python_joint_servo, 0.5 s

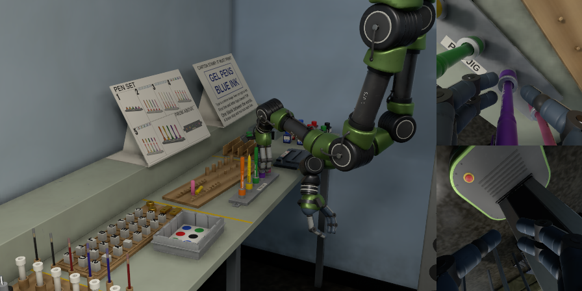R joints -41 -5 81 29 -63 161, 249 43 735, -50 -6 -87, -45 -84 31, 17, tips 0 -18 145, 12 16 147, -12 16 147. L joints -25 8 98 17 -70 154, 516 -15 915, 1 0 -100, 64 -77 1, 24, tips 0 21 145, 12 -20 146, -12 -20 146. Torso joints 703. Base. Camera -111 1621 1545, 42 -86 -30, -90 -44 0
right.servo_j([-0.721, -0.081, 1.412, 0.506, -1.102, 2.812])
right.gripper.move(0.017)
right.move_thumb(0.000, -0.018, 0.145)
right.move_index(0.012, 0.016, 0.147)
right.move_middle(-0.012, 0.016, 0.147)
left.servo_j([-0.433, 0.142, 1.710, 0.301, -1.213, 2.683])
left.gripper.move(0.024)
left.move_thumb(0.000, 0.021, 0.145)
left.move_index(0.012, -0.020, 0.146)
left.move_middle(-0.012, -0.020, 0.146)
torso.move(0.703)
base.move(0.000, 0.000, 0.000)

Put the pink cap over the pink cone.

right.servo_j([-0.722, -0.083, 1.417, 0.504, -1.104, 2.814])
right.move_middle(-0.012, 0.016, 0.146)
left.servo_j([-0.431, 0.220, 1.911, 0.283, -1.488, 2.765])
left.move_thumb(0.000, 0.020, 0.145)
left.move_middle(-0.012, -0.019, 0.146)
